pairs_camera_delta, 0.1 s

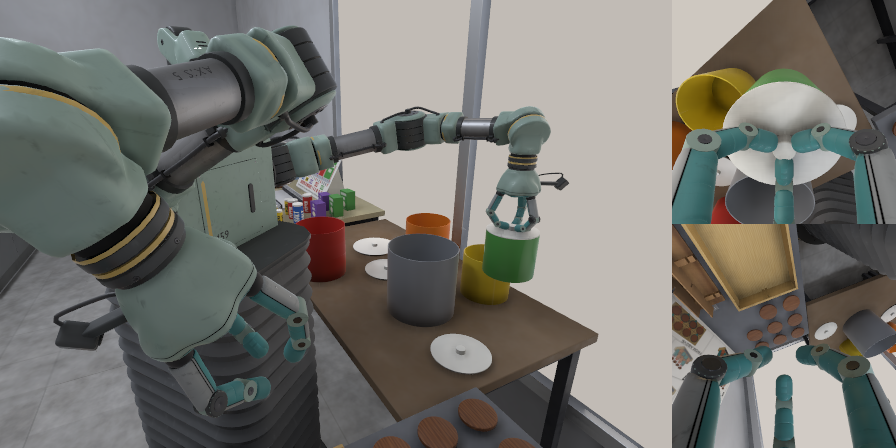R -61 121 327, 40 68 61, 27 -72 63, 28, tips 0 -22 146, 19 11 147, -19 11 147. L 428 13 883, 3 94 34, 32 31 -89, 16, tips 0 16 132, 14 -7 132, -14 -8 132. Base. Camera 589, -3 -94 -34

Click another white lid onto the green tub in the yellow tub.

R: position x=+0 y=+0 z=+0 grip=+1 index index_x=+0 index_y=+0 index_z=+0 middle middle_x=+0 middle_y=+0 middle_z=+0 | L: position x=+5 y=-25 z=+60 rotation rx=+0.5 ry=+4.5 rz=+2.1 grip=-15 thumb thumb_x=+0 thumb_y=-14 thumb_z=-10 index index_x=-21 index_y=+12 index_z=-19 middle middle_x=+21 middle_y=+12 middle_z=-18 | base forward=+0 left=+0 turn_left=+0.0
